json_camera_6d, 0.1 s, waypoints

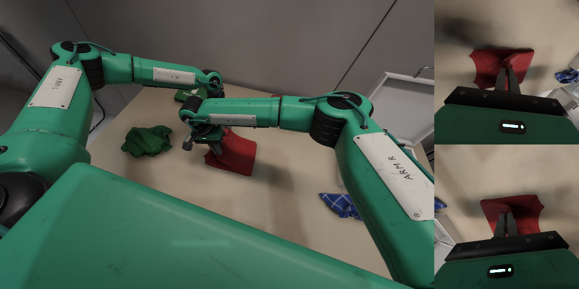R 3 27 663, 37 63 69, -87 -3 50, 5. L 43 -80 737, 33 73 59, 87 0 -48, 7. Base. Head 20 55. Camera 1467, 0 -57 -82
{"right": {"position": [0.003, 0.027, 0.663], "rotation": [-0.334, 0.779, -0.531, -0.867, -0.033, 0.497], "gripper": 0.005}, "left": {"position": [0.043, -0.080, 0.737], "rotation": [0.355, -0.680, 0.641, 0.875, 0.000, -0.485], "gripper": 0.007}, "base": [0.000, 0.000, 0.000], "head": [0.349, 0.961]}

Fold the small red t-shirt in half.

{"right": {"position": [-0.015, 0.045, 0.698], "rotation": [-0.332, 0.780, -0.531, -0.859, -0.017, 0.512], "gripper": 0.002}, "left": {"position": [0.024, -0.062, 0.773], "rotation": [0.358, -0.677, 0.643, 0.868, -0.012, -0.496], "gripper": 0.007}, "base": [0.000, 0.000, 0.000], "head": [0.334, 0.953]}
